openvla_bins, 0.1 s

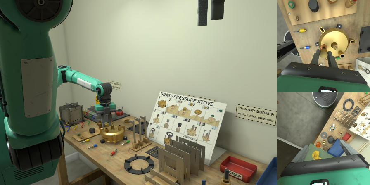R 146 -157 404, 4 97 23, 10 -24 97, 110. L -189 184 1136, 3 97 24, 92 -12 37, 28. Base. Camera 548, -4 -97 -23

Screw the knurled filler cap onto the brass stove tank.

127 128 128 128 128 128 255 128 129 128 128 128 128 44 128 128 128
